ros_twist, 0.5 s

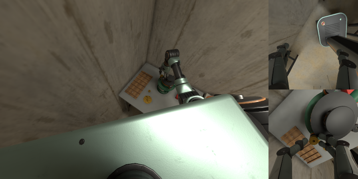R 509 -365 195, 0 1 -100, -99 -15 0, 29, tips 0 -23 145, 12 23 146, -12 22 147. L 70 275 53, 0 0 -100, -27 -96 0, 126, tips 0 75 146, 12 -74 147, -12 -74 147. Base. Camera 111 -15 867, 42 -10 -90, -23 -97 0

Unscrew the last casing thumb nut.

right_twist: {linear: {x: 0.000, y: 0.001, z: -0.001}, angular: {x: 0.00, y: 0.00, z: 0.52}}
right_gripper: {position: 0.015}
right_thumb: {thumb_x: 0.000, thumb_y: 0.006, thumb_z: 0.000}
right_index: {index_x: 0.000, index_y: -0.012, index_z: 0.000}
right_middle: {middle_x: 0.000, middle_y: -0.011, middle_z: 0.000}
left_twist: {linear: {x: 0.000, y: 0.000, z: 0.000}, angular: {x: 0.00, y: 0.00, z: 0.00}}
left_gripper: {position: 0.126}
left_thumb: {thumb_x: 0.000, thumb_y: 0.000, thumb_z: 0.000}
left_index: {index_x: 0.000, index_y: 0.000, index_z: 0.000}
left_middle: {middle_x: 0.000, middle_y: 0.000, middle_z: 0.000}
cmd_vel: {linear: {x: 0.000, y: 0.000}, angular: {z: 0.000}}
